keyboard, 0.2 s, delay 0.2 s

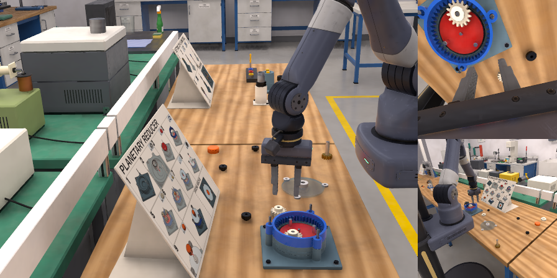R 164 535 1046, 0 100 0, -97 0 23, 38. Base. Camera 655, -1 36 93, 100 3 0

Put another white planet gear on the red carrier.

> a2 f19 w33 q10
